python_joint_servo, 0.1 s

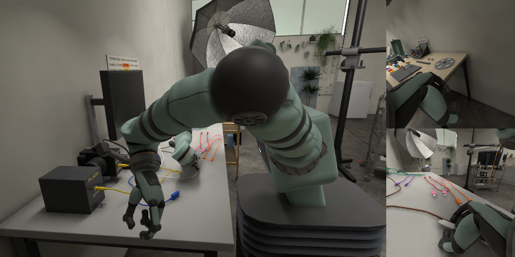R joints 121 32 -115 110 -118 127 22, 426 -175 -1, 43 -51 -74, -77 -64 0, 12, tips 15 22 90, 14 57 91, 5 37 62. L joints 150 80 -138 117 -133 136 -29, 440 410 142, 28 41 -87, 82 -57 0, 13, tips 14 -22 90, 14 -57 92, 5 -37 62. Torso joints 133. Base. Camera 301 703 423, 10 -96 -27, -99 -10 -2
right.servo_j([2.104, 0.551, -2.002, 1.915, -2.055, 2.223, 0.388])
right.gripper.move(0.012)
right.move_thumb(0.015, 0.022, 0.090)
right.move_index(0.014, 0.057, 0.091)
right.move_middle(0.005, 0.037, 0.062)
left.servo_j([2.618, 1.398, -2.401, 2.049, -2.313, 2.379, -0.507])
left.gripper.move(0.013)
left.move_thumb(0.014, -0.022, 0.090)
left.move_index(0.014, -0.057, 0.092)
left.move_middle(0.005, -0.037, 0.062)
torso.move(0.133)
base.move(0.000, 0.000, 0.000)

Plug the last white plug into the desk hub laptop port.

right.servo_j([2.101, 0.550, -2.004, 1.912, -2.057, 2.220, 0.390])
right.gripper.move(0.006)
right.move_thumb(0.014, 0.026, 0.091)
right.move_index(0.014, 0.053, 0.092)
left.servo_j([2.619, 1.397, -2.401, 2.048, -2.313, 2.380, -0.509])
